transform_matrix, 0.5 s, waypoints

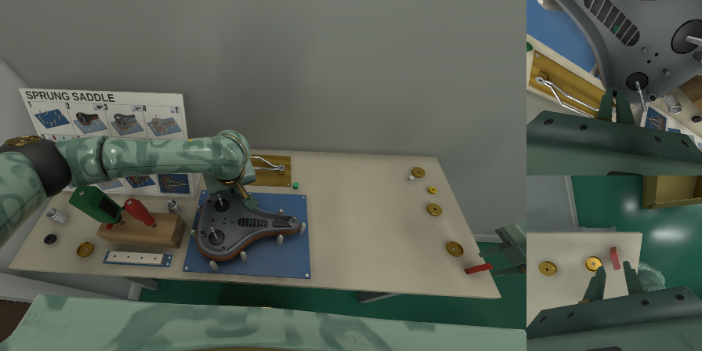R 282 -516 66, 0 0 -100, -97 -23 0, 32. L 427 108 82, 20 9 -98, -43 90 -1, 8. Base. Camera 123 4 615, 56 4 -83, 6 -100 0
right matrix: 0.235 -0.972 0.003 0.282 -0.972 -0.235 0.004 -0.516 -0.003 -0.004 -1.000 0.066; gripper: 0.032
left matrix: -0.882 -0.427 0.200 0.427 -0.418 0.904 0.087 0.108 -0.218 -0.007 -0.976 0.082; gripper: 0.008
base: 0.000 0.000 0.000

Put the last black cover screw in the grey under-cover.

right matrix: 0.235 -0.972 0.003 0.282 -0.972 -0.235 0.004 -0.516 -0.003 -0.004 -1.000 0.067
left matrix: -0.881 -0.430 0.199 0.428 -0.421 0.903 0.088 0.109 -0.217 -0.007 -0.976 0.082; gripper: 0.023
